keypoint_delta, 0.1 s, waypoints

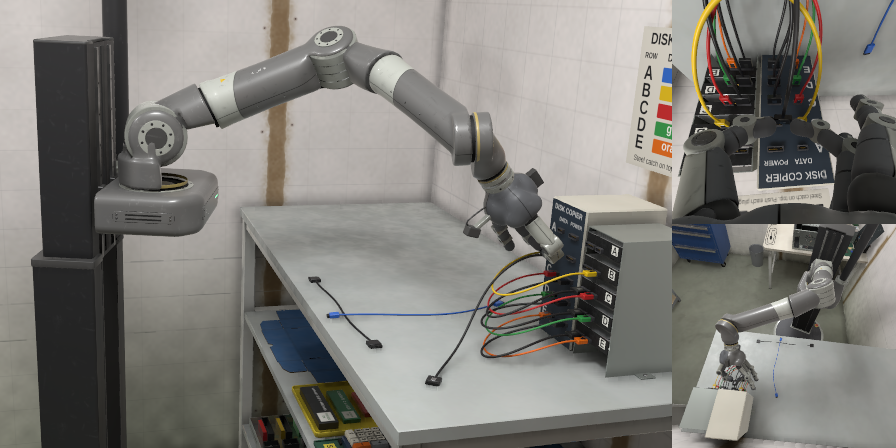R 402 427 1476, 60 76 26, -30 -9 95, 16, tips 0 -22 158, 30 95 176, 0 17 160, -30 95 177. Base. Camera 613, 1 26 97, 100 -5 0

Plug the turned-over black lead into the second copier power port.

R516508504497499511506502484t500509495i500500500m500485492r500500499 B500500500
